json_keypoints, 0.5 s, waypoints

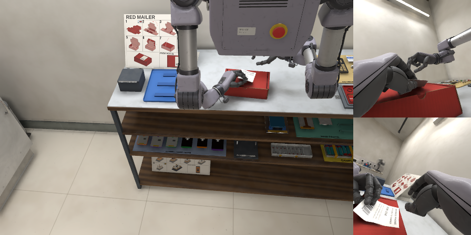R 379 -47 143, 7 74 -67, 37 61 71, 21, tips 15 29 124, 22 65 126, 5 65 125, -11 40 66, -27 38 60. L 286 7 91, 47 -79 -39, -58 5 -81, 0, tips 15 -41 124, 21 -50 125, 5 -54 125, -12 -43 56, -28 -40 51. Base. Camera -856 71 987, 68 18 -71, 16 -98 -9
{"right": {"points": [370.6, -135.4, 223.1, 371.2, -59.1, 128.2, 386.3, -34.2, 157.2], "thumb": [15.1, 28.8, 124.4], "index": [22.0, 64.9, 125.6], "middle": [5.0, 64.9, 125.1], "ring": [-11.3, 40.0, 65.8], "little": [-27.0, 37.7, 60.0]}, "left": {"points": [229.5, 101.9, 138.1, 279.8, 7.3, 83.1, 291.5, 6.2, 99.3], "thumb": [15.0, -40.6, 123.8], "index": [20.7, -50.0, 124.9], "middle": [5.0, -53.8, 125.3], "ring": [-11.8, -43.4, 55.5], "little": [-27.7, -40.0, 51.1]}, "base": [0.0, 0.0, 0.000]}

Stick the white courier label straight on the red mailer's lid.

{"right": {"points": [370.7, -135.4, 223.1, 371.3, -58.9, 128.4, 386.3, -34.3, 157.1], "thumb": [15.1, 28.7, 124.8], "index": [22.1, 64.5, 125.8], "middle": [5.0, 64.3, 125.2], "ring": [-11.3, 40.0, 65.7], "little": [-27.0, 38.5, 59.6]}, "left": {"points": [228.1, 101.6, 132.9, 278.3, 7.0, 77.8, 290.0, 5.9, 94.0], "thumb": [17.9, -51.9, 119.8], "index": [19.7, -38.7, 119.8], "middle": [5.0, -51.1, 123.4], "ring": [-11.6, -43.5, 55.5], "little": [-27.5, -40.1, 51.0]}, "base": [0.0, 0.2, 0.000]}
